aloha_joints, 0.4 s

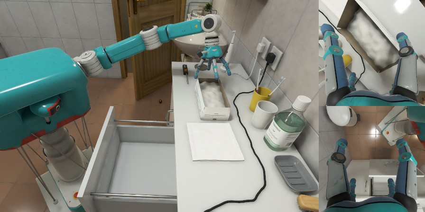R joints 123 72 -68 113 130 -105 -14, 349 -204 1027, 0 0 -100, 0 100 0, 126, tips 0 -73 123, 72 0 123, 0 72 123, -72 0 123. L joints 101 90 -75 48 -72 94 -152, 523 627 982, 33 -13 -94, -70 -70 -15, 126, tips 0 73 123, 92 0 112, 0 -73 123, -95 0 110. Torso joints 248. Camera 883 -46 1402, -55 53 -64, 68 73 2
[1.762, 1.566, -1.302, 0.844, -1.259, 1.635, -2.651, 1.00, 0.000, 0.073, 0.123, 0.092, 0.000, 0.112, 0.000, -0.073, 0.123, -0.095, 0.000, 0.110, 2.151, 1.249, -1.179, 1.973, 2.262, -1.826, -0.245, 1.00, 0.000, -0.073, 0.123, 0.072, 0.000, 0.123, 0.000, 0.072, 0.123, -0.072, 0.000, 0.123, 0.248]

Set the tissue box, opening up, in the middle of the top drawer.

[1.739, 1.558, -1.305, 0.832, -1.248, 1.629, -2.658, 1.00, 0.000, 0.073, 0.123, 0.096, 0.000, 0.108, 0.000, -0.073, 0.123, -0.097, 0.000, 0.108, 2.151, 1.248, -1.179, 1.973, 2.263, -1.826, -0.245, 1.00, 0.000, -0.073, 0.123, 0.072, 0.000, 0.123, 0.000, 0.072, 0.123, -0.072, 0.000, 0.123, 0.248]
